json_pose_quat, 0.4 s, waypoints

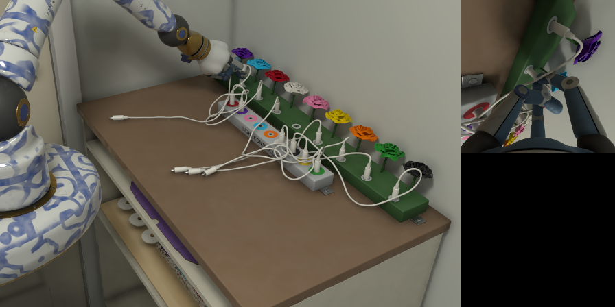R 703 242 913, 77 3 -64, 64 -3 77, 13, tips 0 28 102, 7 2 143, -7 3 142. Base. Camera -67 -922 1585, 45 70 -55, 85 -52 4
{"arm": {"position": [0.703, 0.242, 0.913], "rotation": [0.287, 0.644, 0.636, 0.314], "gripper": 0.013, "thumb": [0.000, 0.028, 0.102], "index": [0.007, 0.002, 0.143], "middle": [-0.007, 0.003, 0.142]}, "base": [0.000, 0.000, 0.000]}

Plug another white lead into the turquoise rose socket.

{"arm": {"position": [0.703, 0.242, 0.900], "rotation": [0.283, 0.645, 0.638, 0.310], "gripper": 0.021, "thumb": [0.000, 0.028, 0.101], "index": [-0.013, -0.006, 0.128], "middle": [0.013, -0.004, 0.129]}}
